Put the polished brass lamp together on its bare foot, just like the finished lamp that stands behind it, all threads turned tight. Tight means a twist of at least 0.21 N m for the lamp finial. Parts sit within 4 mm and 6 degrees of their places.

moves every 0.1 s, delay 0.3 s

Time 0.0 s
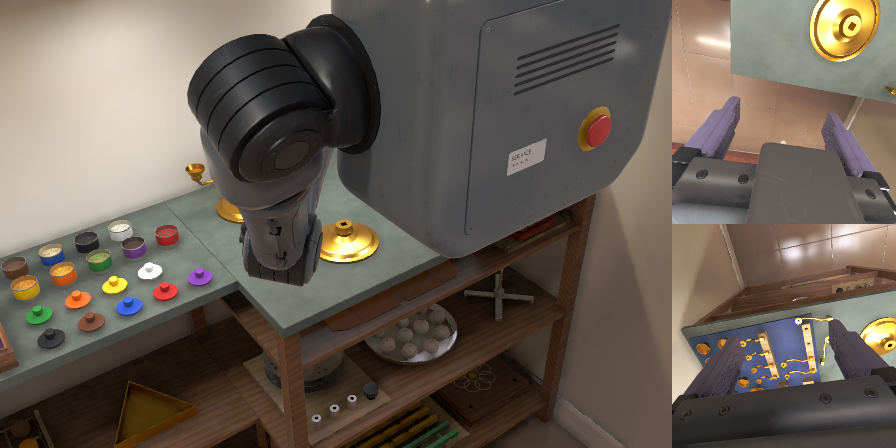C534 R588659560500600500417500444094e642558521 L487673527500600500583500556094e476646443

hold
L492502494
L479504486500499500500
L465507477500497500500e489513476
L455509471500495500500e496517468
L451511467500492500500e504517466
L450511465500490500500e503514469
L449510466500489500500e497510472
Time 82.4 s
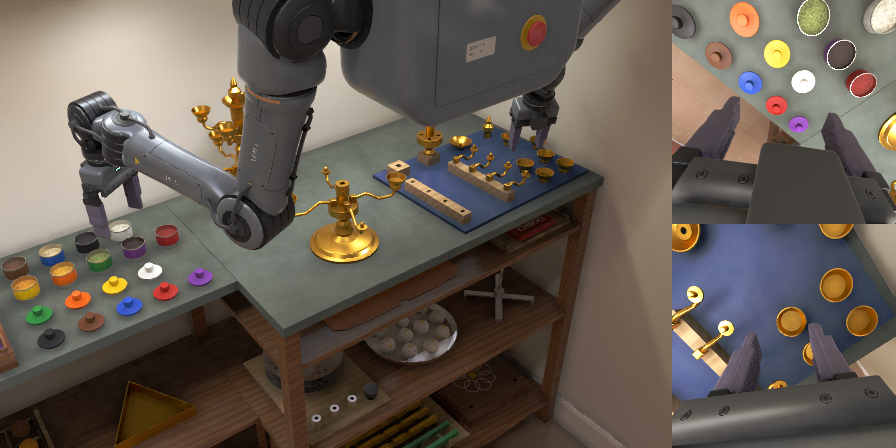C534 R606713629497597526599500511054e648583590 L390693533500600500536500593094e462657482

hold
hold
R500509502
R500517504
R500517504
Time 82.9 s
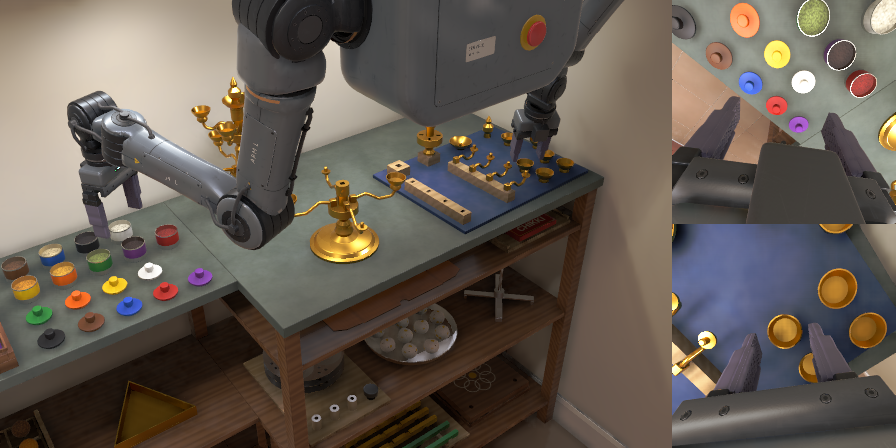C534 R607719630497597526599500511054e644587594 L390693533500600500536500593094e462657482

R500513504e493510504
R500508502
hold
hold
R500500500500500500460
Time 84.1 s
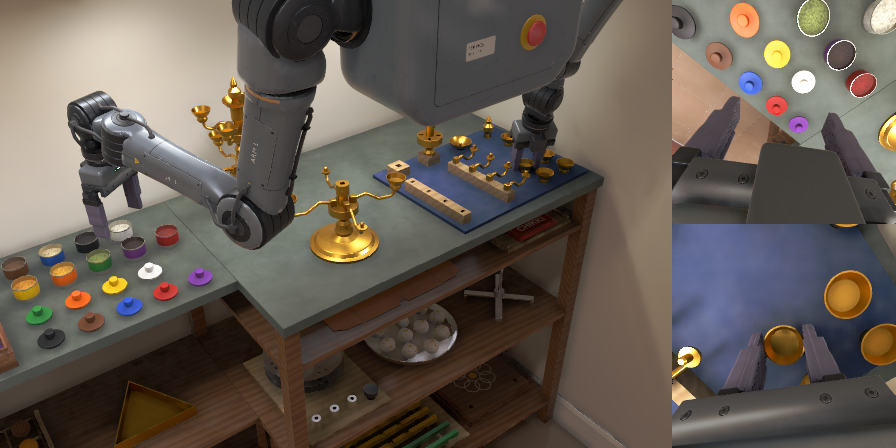C534 R607727632497597526599500511041e640592597 L390693533500600500536500593094e462657482

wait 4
R499487499
R497474497
R492468492500498500500
R484469485499494499500
R474472477498489498500
R468475471497484498500
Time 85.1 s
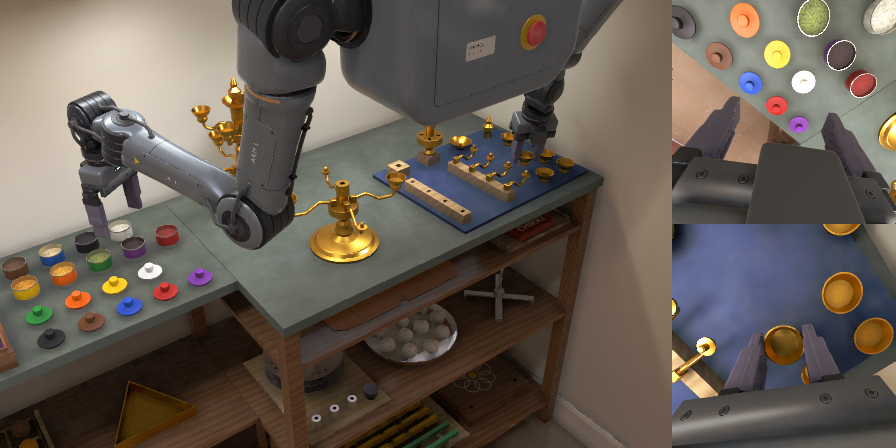C534 R606720631497596526599500511040e643588595 L390693533500600500536499593094e462657482

R462480465497477497500
R459484461497472496500
R456487459496469497500
R456490459496468498500
R456491459497468498500e478510521
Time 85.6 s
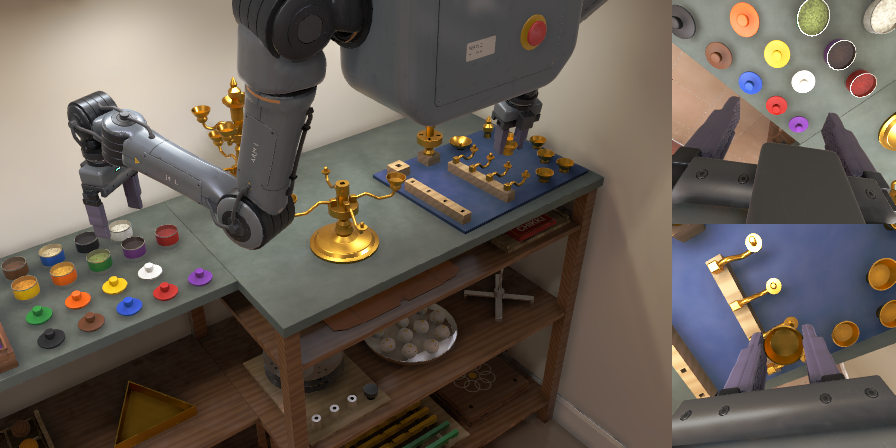C534 R590706615494598521591496541040e647583591 L390693533500600500536500593094e462657482

R456492459497468499500e472511524
R456492459497468499500e466512527
R457492458498469500500e460514526
R456492458498468501500
R456492459498468501500
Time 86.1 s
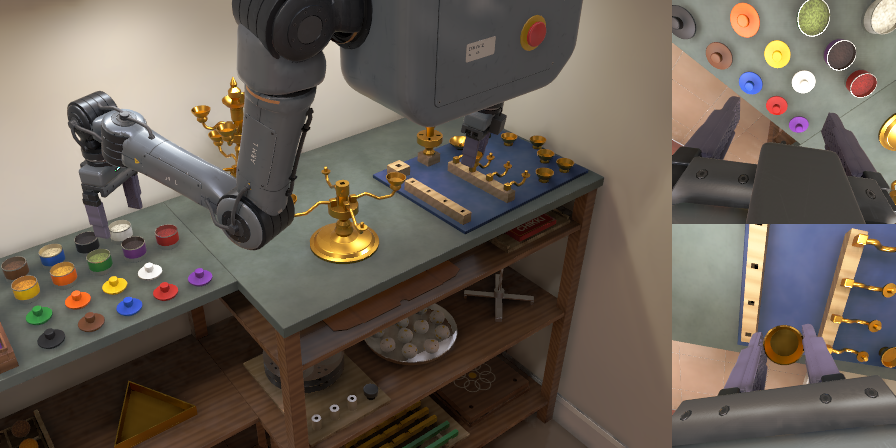C534 R565700593488599510551497586040e637588600 L390693533500600500536500593094e462657482

R456491459499468502500
R456491459499468503500
R456492458499469504500e436512512
R456492459500470505500e433510506
R456493459500472504500e433510501
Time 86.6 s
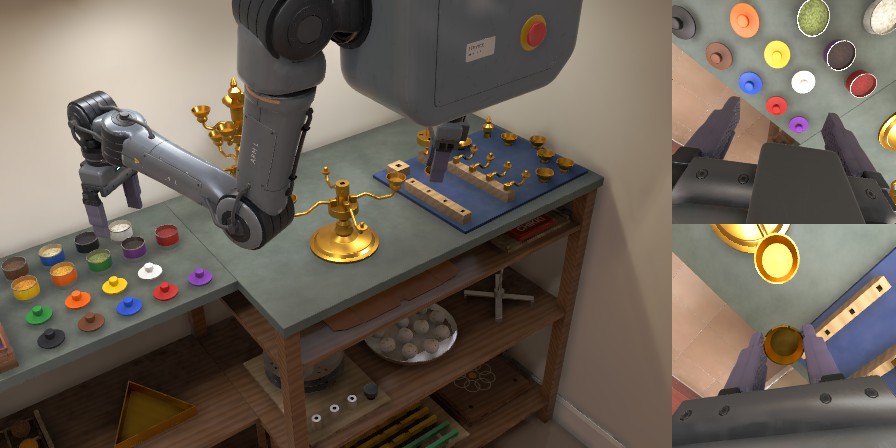C534 R541696570484599499491500600040e611597614 L390693533500600500536500593094e462657482

R457494459500477504500e433511493
R459497461500484503500e437511489
R463500465500490502500
R473504475
R484507485
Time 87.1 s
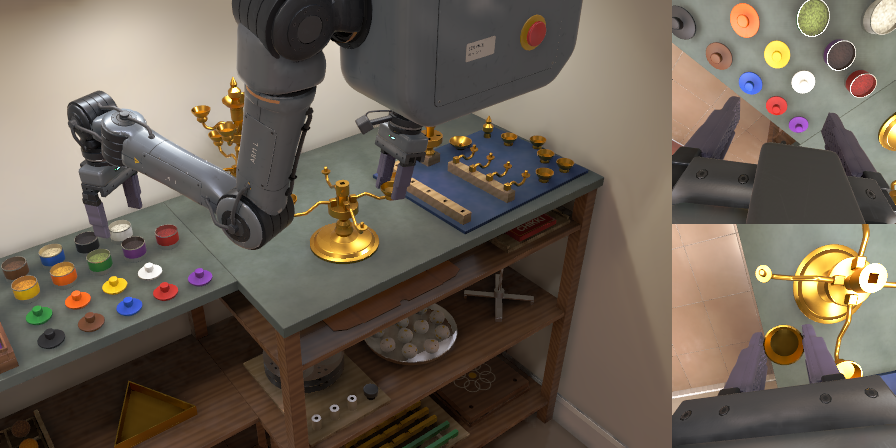C534 R517692547479597489444497583040e574603616 L390693533500600500536500593094e462657482

R493506494
hold
hold
hold
hold
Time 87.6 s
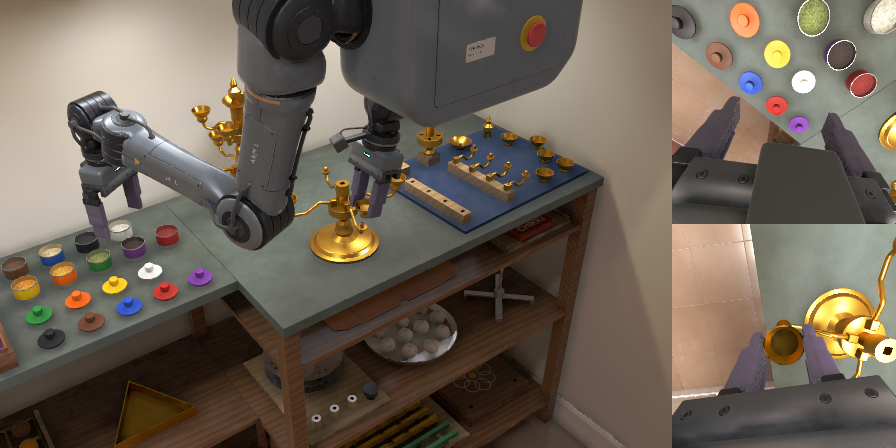C534 R506695538479597488439496579040e555608610 L390693533500600500536500593094e462657482

R499501499500500501500
R498503498500500502500
R497504497499500502500
R497504497499500502500
R497504498
R498504498
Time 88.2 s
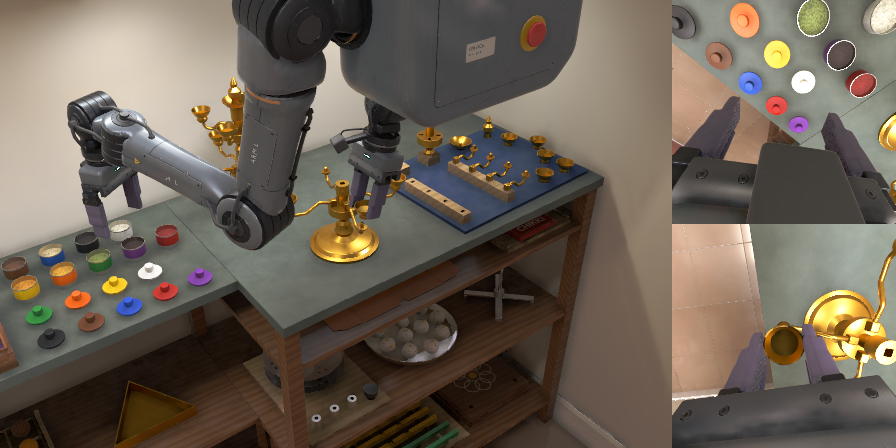C534 R506695537477597488439496579040e556609610 L390693533500600500536500593094e462657482

R499504499
R500503500
R500502500
R500503500
R500504500
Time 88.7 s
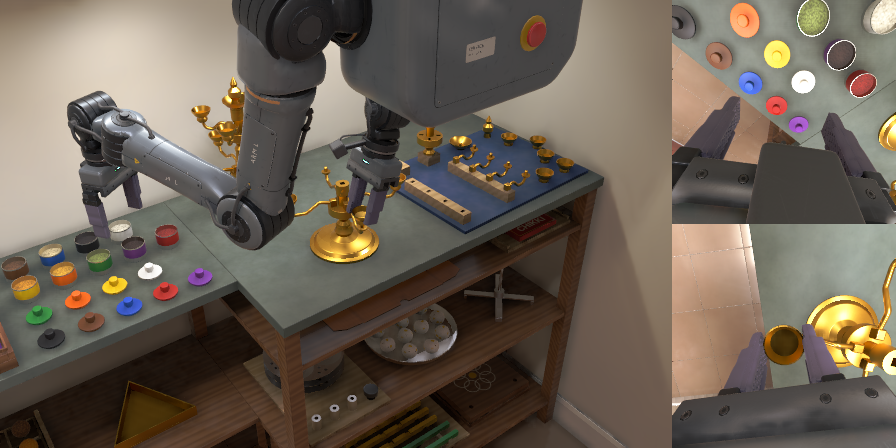C534 R504698536476596487439495579040e557611609 L390693533500600500536500593094e462657482

R500504501
R500504501
R500504500
R500503500
hold
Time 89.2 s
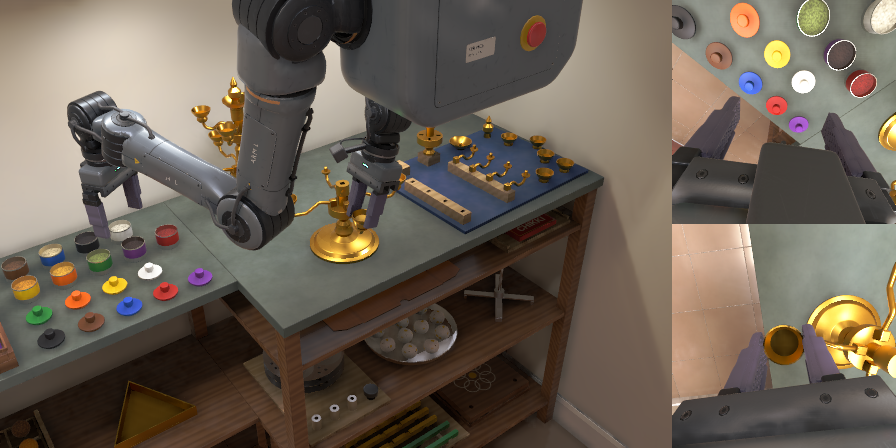C534 R505700536476596487439495579040e557612609 L390693533500600500536500593094e462657482

hold
R500500500500500500513
hold
hold
hold
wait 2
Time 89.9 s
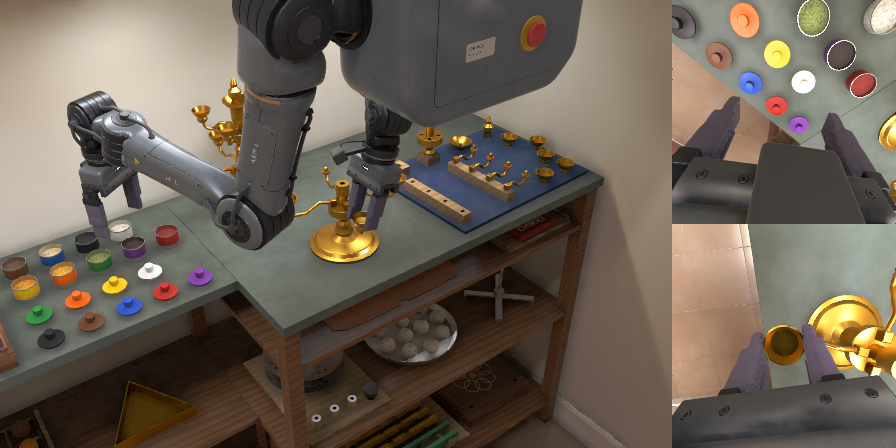C534 R504701536476596487439495579040e558613608 L390693533500600500536500593094e462657482

R500499500
R503491501
R506482504
R513482510
R522487516500503499500
R534495525499510497500
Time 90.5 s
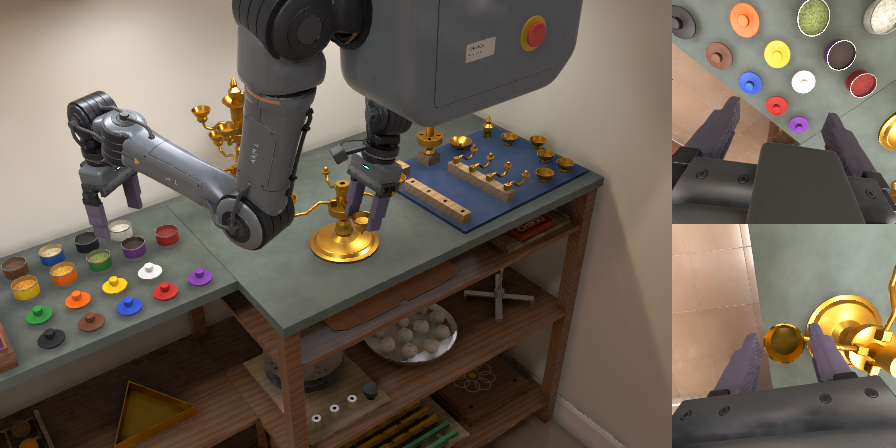C534 R505699536476596487439495579053e558612609 L390693533500600500536500593094e462657482

R543501532498518495500
R547506534497528493500
R547509534497536492500e557491503
R547510535498542491500
R547510536498544491500
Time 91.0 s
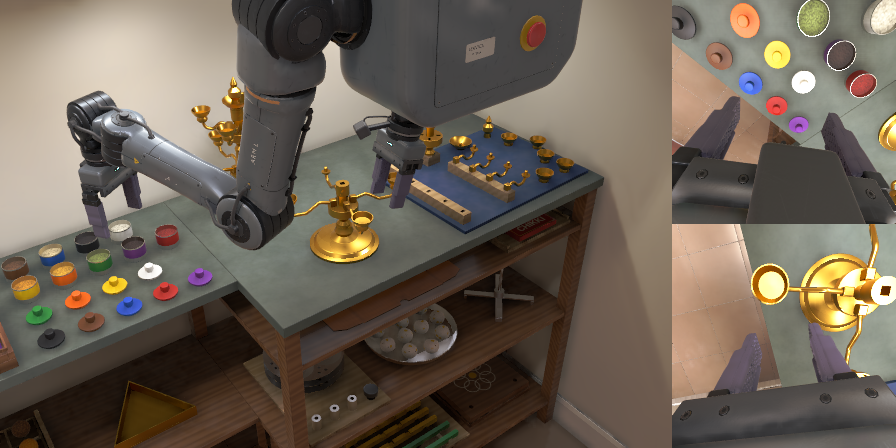C534 R520694547478597489452499587053e575606615 L390693533500600500536499593094e462657482

R547511535499545492500
R547511535501546493500
R547510535502545494500
R547510535502545495500e544484484
R547511535503546496500
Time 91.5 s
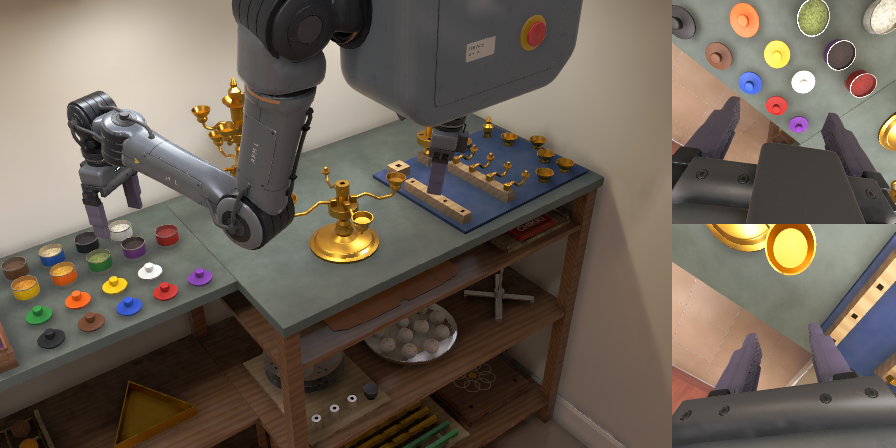C534 R546699566489599498528505596053e607601614 L390693533500600500536499593094e462657482

R546510536505546496500
R547510535506545497500
R547510535507545498500
R548511535508545499500
R546511535509544500500
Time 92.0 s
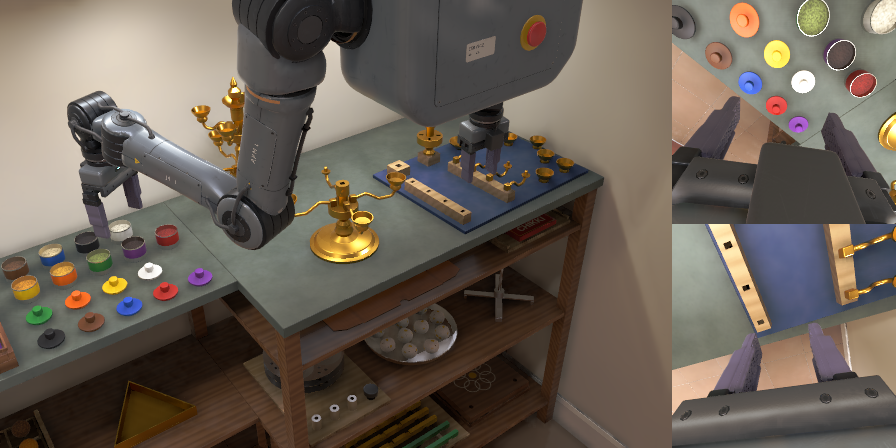C534 R572705586501600508592496539053e631594604 L390693533500600500536499593094e462657482

R546511535509539501500
R545513534509532501500
R542514531506522501500
R535515527504513501500
R525515520502506500500
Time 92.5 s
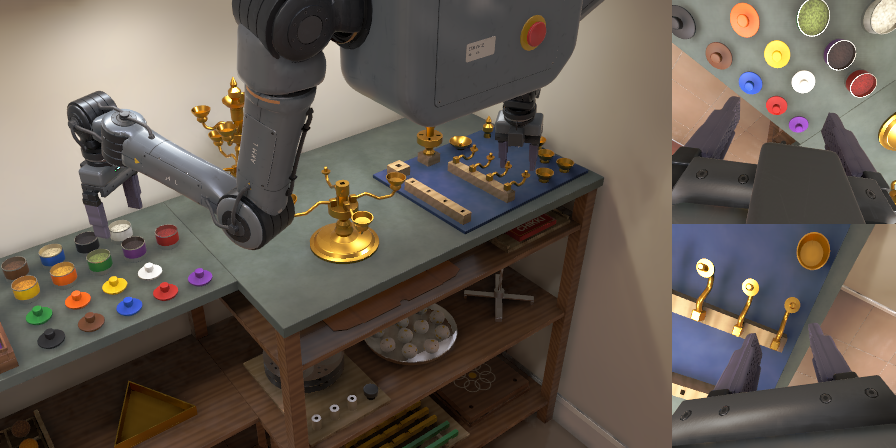C534 R598711605513598517590496458053e643588595 L390693533500600500536499593094e462657482

R515513511501502500500
R506507505
R502503501
hold
hold
